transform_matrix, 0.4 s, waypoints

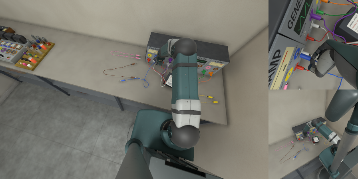R 697 171 956, 44 61 -66, -10 -70 -71, 0, tips 17 36 106, 19 53 108, 7 43 70. Base. Camera -4 189 1756, 40 11 -91, 26 -96 0
matrix: 0.894 -0.101 0.436 0.697 -0.377 -0.697 0.610 0.171 0.242 -0.710 -0.661 0.956; gripper: 0.000; thumb: 0.017 0.036 0.106; index: 0.019 0.053 0.108; middle: 0.007 0.043 0.070
base: 0.000 0.000 0.000

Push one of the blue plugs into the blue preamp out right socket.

matrix: 0.894 -0.093 0.437 0.715 -0.372 -0.699 0.611 0.171 0.248 -0.709 -0.660 0.956; thumb: 0.020 0.048 0.100; index: 0.022 0.041 0.101; middle: 0.007 0.043 0.065
